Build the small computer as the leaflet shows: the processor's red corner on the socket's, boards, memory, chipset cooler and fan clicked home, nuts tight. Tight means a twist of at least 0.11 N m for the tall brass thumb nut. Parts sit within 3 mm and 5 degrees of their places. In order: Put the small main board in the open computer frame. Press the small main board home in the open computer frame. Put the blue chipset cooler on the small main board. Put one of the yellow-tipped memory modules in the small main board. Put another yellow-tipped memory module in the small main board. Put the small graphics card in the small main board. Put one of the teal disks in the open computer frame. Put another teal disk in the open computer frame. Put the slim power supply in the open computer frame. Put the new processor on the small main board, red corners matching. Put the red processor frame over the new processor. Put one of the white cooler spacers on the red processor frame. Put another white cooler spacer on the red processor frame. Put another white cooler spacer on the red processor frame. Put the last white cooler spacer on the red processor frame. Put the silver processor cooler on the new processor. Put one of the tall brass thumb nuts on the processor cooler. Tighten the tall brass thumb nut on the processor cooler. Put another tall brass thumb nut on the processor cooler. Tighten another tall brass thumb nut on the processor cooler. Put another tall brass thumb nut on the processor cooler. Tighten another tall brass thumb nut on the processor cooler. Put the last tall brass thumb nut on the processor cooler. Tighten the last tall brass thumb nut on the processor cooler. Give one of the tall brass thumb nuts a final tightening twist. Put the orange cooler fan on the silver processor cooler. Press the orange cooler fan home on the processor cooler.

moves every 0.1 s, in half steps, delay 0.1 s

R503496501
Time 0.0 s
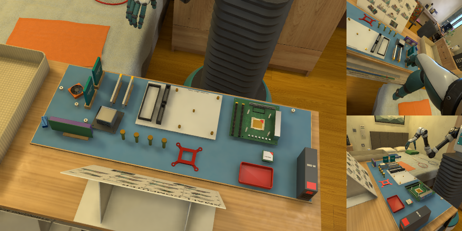C556 R491722507500600500455500411096t515488623i521606624m504606625r487607622l472604602e527736568

R503490501
R503476501e497480504
R504460500e500462504
R504444500e500448504
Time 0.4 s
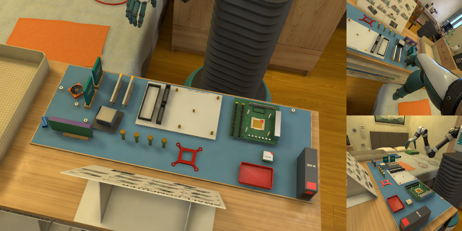C556 R491717507500600500455500411096t515488623i521606624m504606625r487607622l472604602e526732567

R505442502e499448503
R503448501e497452504
R502456499e499456507
R502458499e500458509
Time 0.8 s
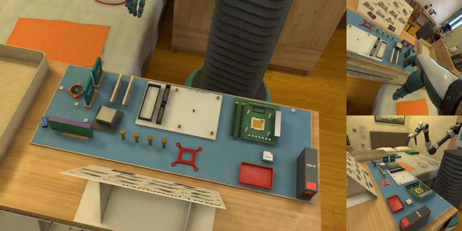C556 R491707507500600500455500411096t515488623i521606624m504606625r487607622l472604602e527722567

R503462501e501460511
R503476501e502472513
hold
R504498500
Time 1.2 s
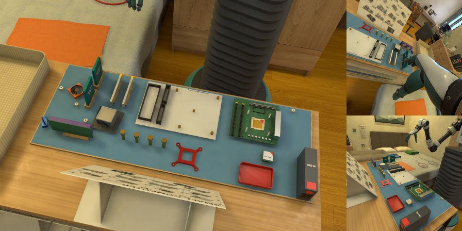C556 R491702507500600500454500411096t515488623i521606624m504606625r487607622l472604602e528716568

hold
hold
hold
hold
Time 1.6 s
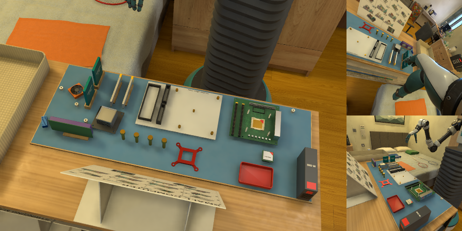C556 R491702507500600500455500411096t515488623i521606624m504606625r487607622l472604602e528716568

B502506505
B506515514
B511527525
B515537534
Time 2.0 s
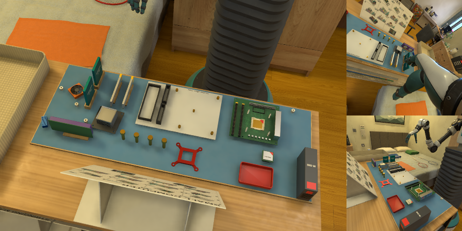C556 R497702499501600500458500409096t515488623i521606624m504606625r487607622l472604602e534716559

B518546541
B521553548
B522557553
B523561556
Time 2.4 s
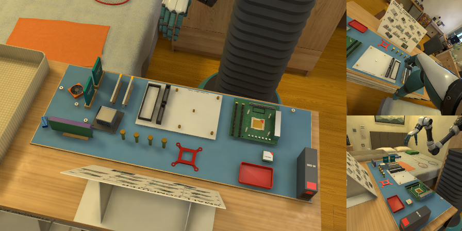C556 R528702465500600500471500404096t515488623i521606624m504606625r487607622l472604602e554716531

B523562556
B522561555
B521557553
B519551547
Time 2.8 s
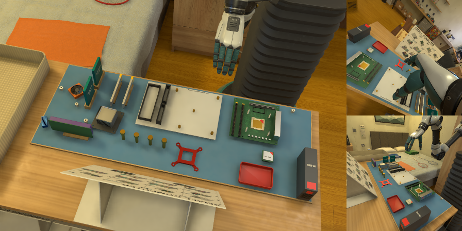C556 R568702434500600501487501401096t515488623i521606624m504606625r487607622l472604602e582716504

B517544540
B514534531
B510524522
B505512512
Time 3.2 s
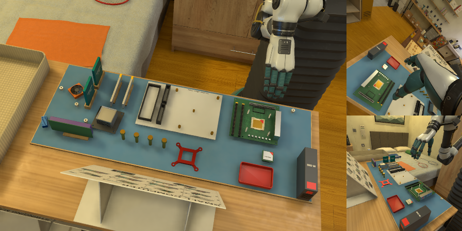C556 R595702418500600501497501400096t515488623i521606624m504606625r487607622l472604602e600716490

hold
hold
hold
hold
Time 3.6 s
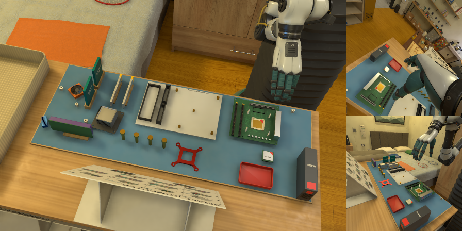C556 R594702418500600500498500400096t515488623i521606624m504606625r487607622l472604602e601716489

hold
hold
hold
hold
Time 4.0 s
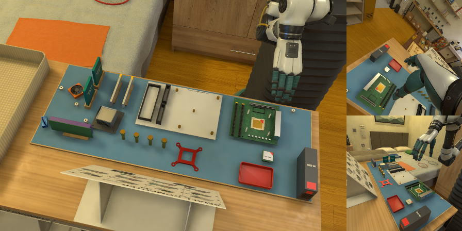C556 R596702418500600500498500400096t515488623i521606624m504606625r487607622l472604602e602716488

hold
R502496502 E491500
E468500
E436501
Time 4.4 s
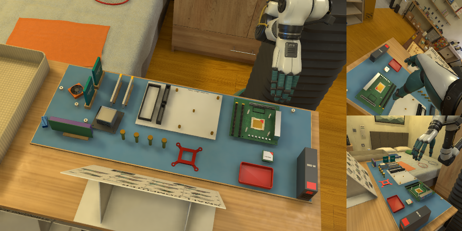C556 R595702418500600500498500400096t515488623i521606624m504606625r487607622l472604602e602716488

E409501
E398501
E408501
E437501
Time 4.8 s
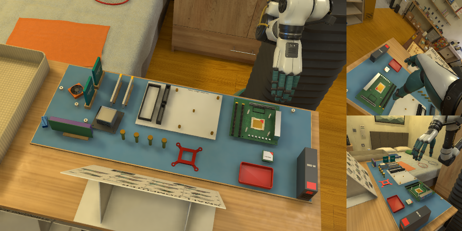C556 R595702418500600500498500400096t515488623i521606624m504606625r487607622l472604602e602716488

hold
hold
hold
hold
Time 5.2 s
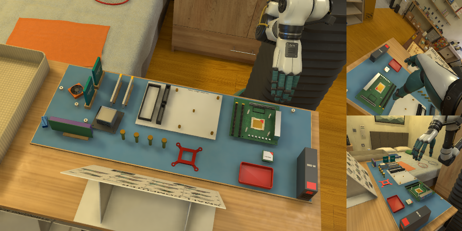C556 R595702418500600500498500400096t515488623i521606624m504606625r487607622l472604602e602716488

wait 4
Ri501500500m501500500r500484501l500495502
Ri502500500r500456492l502471507
Ri502500500m502500500r502438465l506442491
Rr503453448l507442463
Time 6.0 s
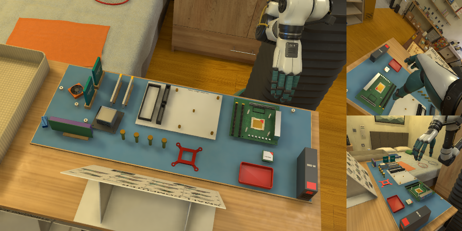C556 R595702418500600500498500400096t515488623i522605624m505606625r487574619l473585608e602716488

Rr502479458l505468455
Rl501493470
Rl500501487
Rr500500498
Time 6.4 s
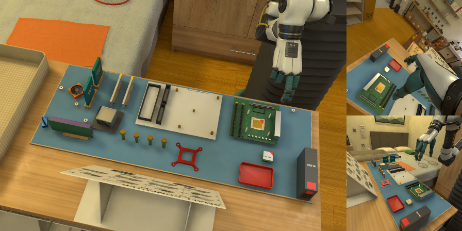C556 R595702418500600500498500400096t515488623i523606624m506606625r490539570l478539564e602716488

R504504502r500500498l500501497
R508522502499504498500l500500499
R515548502499508498500r500500498
R519576504499512498500r500501499
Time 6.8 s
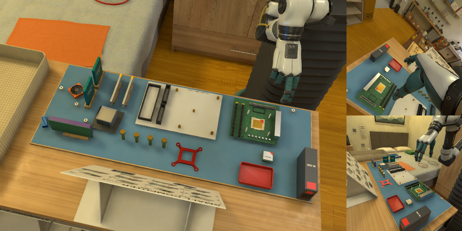C556 R596706418501600500496500400096t515488623i523606624m506606625r490539568l478539560e605719491

R521594511499514498500r500501499
R522604519500514500500
R520600528501514502500
R516586530499512503500
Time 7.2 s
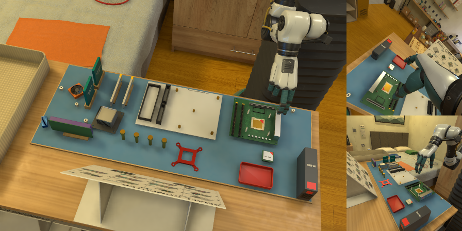C556 R600725420502600500487500401096t515488623i523606624m506606625r490540567l478539560e614728505

R513562525499510503500
R507532515
R503510505501502502500
hold
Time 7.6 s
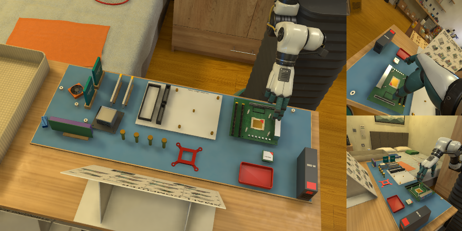C556 R601736424500600500481500402096t515488623i523606624m506606625r490540567l478539560e619731513

R503498501
hold
hold
hold
R503496501
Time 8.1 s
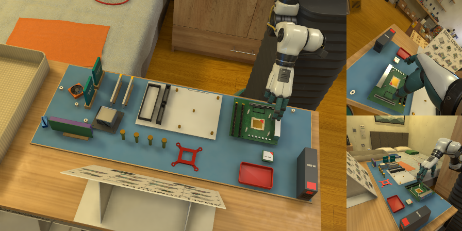C556 R601737424500600500481500402096t515488623i523606624m506606625r490540567l478539560e619731513

R506494501
hold
hold
hold
R506500501500484500500t500505501i500492501m500494500
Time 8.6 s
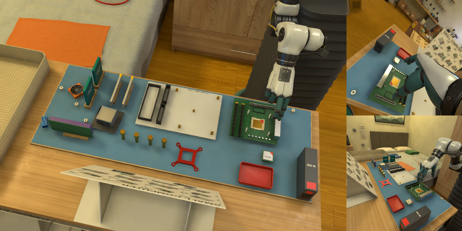C556 R602736424500600500481500402096t515488623i523606624m506606625r490540567l478539560e620731512

R507504500500470500500t500512501i500485501m500488500
R510508501500462500500t500513501i501486501m500488500
R510508501500460500500t500513500i501489500m500488500
R510508501500460500500t500512500i500489500m500488500
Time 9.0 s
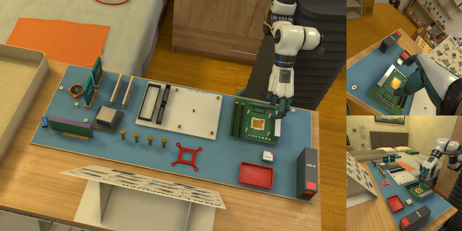C556 R603738424500600500501500400077t515500624i524591626m506594625r490540567l478539560e613731514

R510508501500460500500t500513500i500489500m500488500
R510508501499462498500t500513500i500489500m500488500
R510506501499462498500t500510500i500495500m500490500
R510506501500460500500t500503500i500496500m500495500
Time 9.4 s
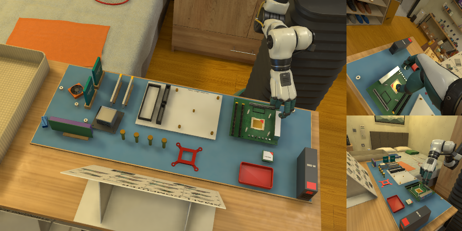C556 R605740424500600500529500404047t515516624i524577626m506579625r490540567l478539560e604730515

R509506499500460500500t500502500m500497500
R509508499499462498500t500507499i499493499m500496499r500500499l501500499
R512508500499462498500t500501500i500499500m500499500l501500500
R512508500500462500500i500501500
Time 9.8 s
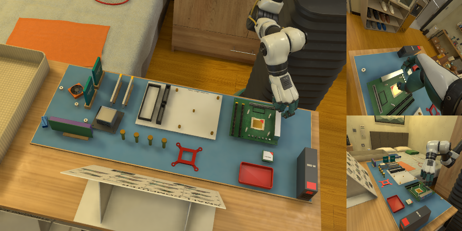C556 R606742424500600500555500416036t515521624i523572625m506573625r490540566l479539559e598728513

R510506501500462500500
R509506499500462500500t500499500
R509508499500460500500
R510508501499462498500
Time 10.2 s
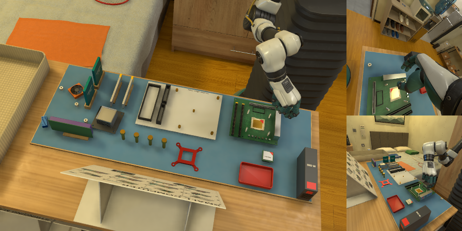C556 R608744424500600500576500435040t515519624i524574625m506574625r490540566l479539560e596726509

R510508501499462498500
R510506501500460500500
R512506500500460500500
R512506500500462500500
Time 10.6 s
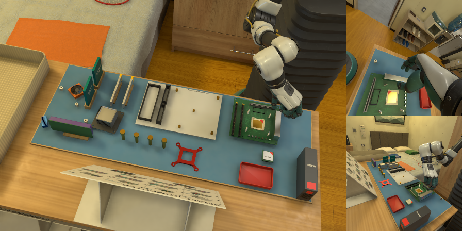C556 R609746424500600500591500458040t515519624i524574625m506574625r490540566l479539560e596724504

R510506501500466500500
R507504500500474500500
R504502502500484500500
hold
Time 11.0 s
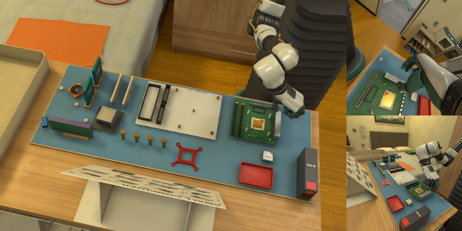C556 R611748424501600500598499479040t515519624i524574625m506574625r490540566l479539560e598722500

hold
R503496501
hold
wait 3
R498522497
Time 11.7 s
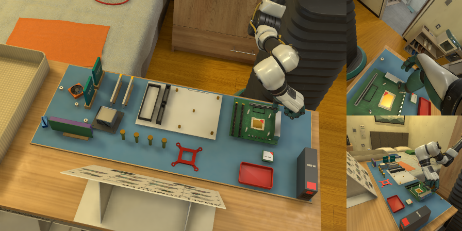C556 R611748424501600500598499480040t515519624i524574625m506574625r490540566l479539560e598722500

R495546492499500503500
R496552493
R499538498
R501522502
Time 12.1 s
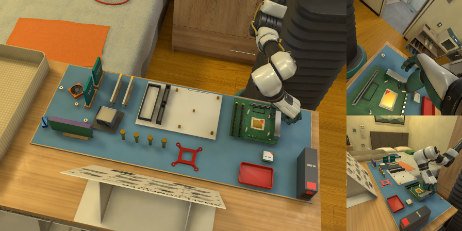C556 R610757422500600500598500480040t515519624i524574625m506574625r490540566l479539560e600723500

R501510502
hold
hold
R504498502
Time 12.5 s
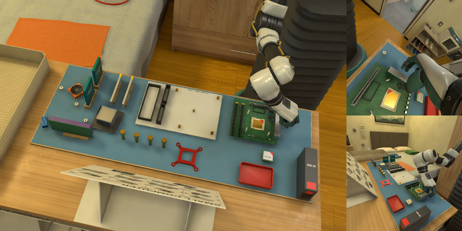C556 R610760422500600500598500480040t515519624i524574625m506574625r490540566l479539560e600723500

hold
hold
R501498502
R501504502
R501508502
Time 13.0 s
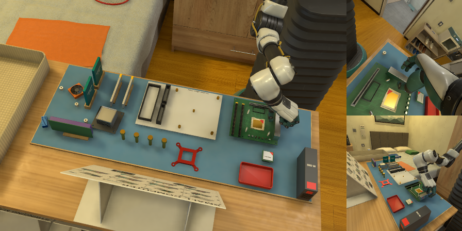C556 R610760422499600500598500480040t515519624i524574625m506574625r490540566l479539560e601723500

R503510501
R503508501
R503508501
R502508503
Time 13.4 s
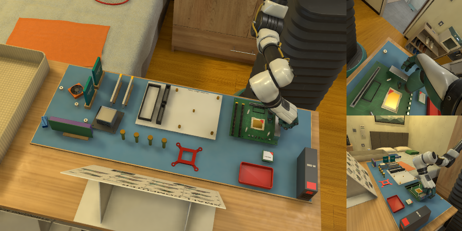C556 R610763422499600500598500480040t515519624i524574625m506574625r490540566l479539560e601723500

R502510503
R501510502
R503508501
R503508501
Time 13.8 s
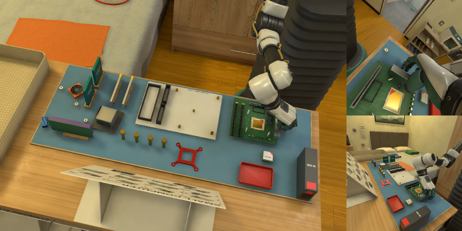C556 R610765422500600500598500480040t515519624i524574625m506574625r490540566l479539560e602724500

R501508502
R501510502
R502496503
R502496503
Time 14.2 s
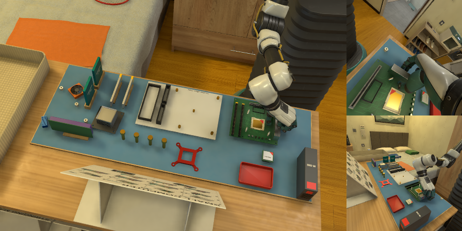C556 R610766422499600500598501480040t515519624i524574625m506574625r490540566l479539560e602724500

hold
hold
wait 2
R501496502t500505500i500495500m500495500
R501494502
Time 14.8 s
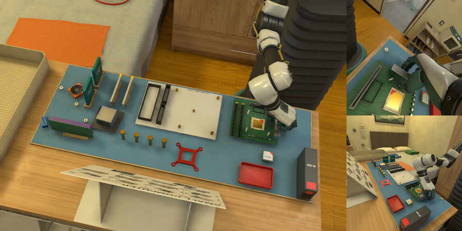C556 R610766422499600500598501480038t515520624i524573626m506573625r490540566l479539560e602724500

Ri500495500m500495500
Rt500504500i500494500m500495500
Ri500495500m500495500
Rt500504500i500494500m500495500
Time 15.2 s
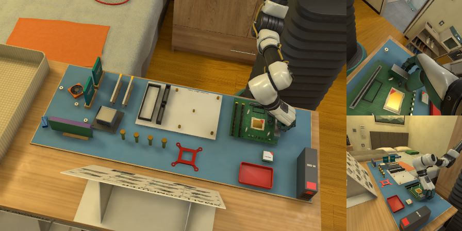C556 R610766422499600500598500480025t515526624i524566626m506566625r490540566l479539560e602724500

Rt500504500i500494500m500495500
Rt499504500i500494500m500495500
Rt499504500i500494500m500495500
R503496501t500499500i500499500m500497500
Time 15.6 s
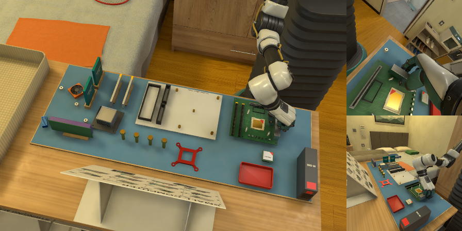C556 R610766422500600500598500480017t515529625i524561626m506561626r490540566l479539560e602724500

R503492501501500509500t501511497i499493498m500495498r500500499l500500499
R504486502503500517500t502522492i498489495m500491495r500500497l500500497
R506476501504500518500t503529489i497485494m499488493
R507468500503500517500r500500497l501500497
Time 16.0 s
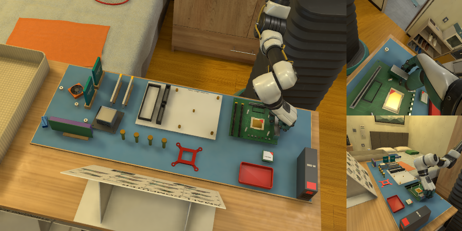C556 R610764422491600502598509480015t515529624i524559625m506559625r490540564l479539557e606724499

R504468500502500511500t503529489m499488495r500500497l501501497
R503472501t503530488m500490496
R501478502499500503500r500500497l500501498
hold
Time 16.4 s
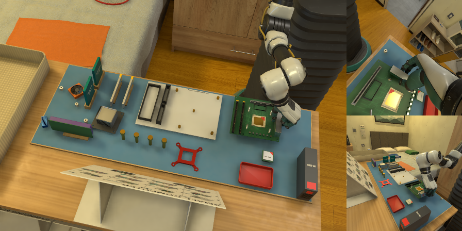C556 R610759422487599502597513480015t515529625i523559625m506558624r490540560l479540554e607724498

Rr500501497l500500498
hold
hold
R489494502502500503500r500501499l500501499
R470496505
